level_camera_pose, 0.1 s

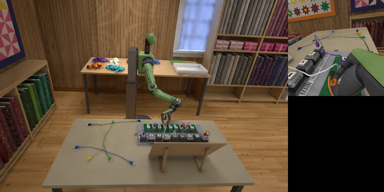R 236 896 1192, -3 74 -67, -100 -6 -2, 5, tips 14 33 124, 15 61 125, 6 45 63, -11 43 55. Base. Camera 1801, 3 47 88, 100 -6 0
R559724548497574433400494498005t500500500i500500500m500500500r500500500 B500500500

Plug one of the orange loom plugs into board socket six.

R559724548496574433400494498000t502512497i502489497m500500501
